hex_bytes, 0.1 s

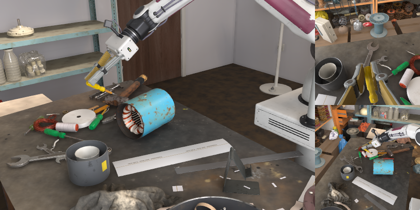R -232 369 1089, -67 60 -43, -58 -8 81, 16. Camera 610, -1 40 92, 100 4 0

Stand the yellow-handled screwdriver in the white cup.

8A471F87A80A89D81EFFF
